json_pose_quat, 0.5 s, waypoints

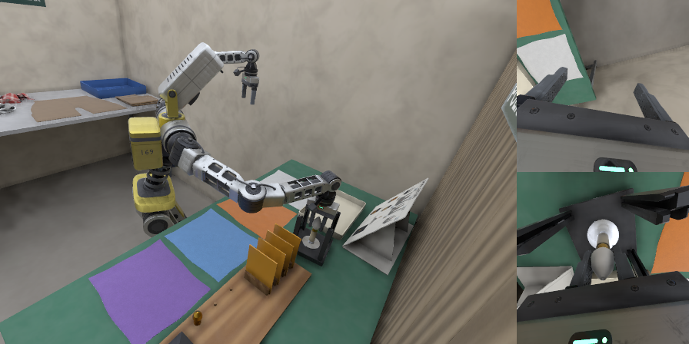R 500 -489 939, 1 0 -100, -60 80 -1, 32. L 451 191 1243, 0 0 -100, 0 100 0, 110. Base. Camera -99 -1059 1596, 41 76 -50, 91 -41 13
{"right": {"position": [0.500, -0.489, 0.939], "rotation": [0.004, -0.314, 0.949, -0.003], "gripper": 0.032}, "left": {"position": [0.451, 0.191, 1.243], "rotation": [0.001, -0.001, 1.000, -0.001], "gripper": 0.110}, "base": [0.000, 0.000, 0.000]}

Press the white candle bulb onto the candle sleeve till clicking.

{"right": {"position": [0.500, -0.490, 0.928], "rotation": [-0.001, -0.315, 0.949, 0.000], "gripper": 0.022}, "left": {"position": [0.453, 0.190, 1.242], "rotation": [0.000, -0.001, 1.000, 0.000]}}
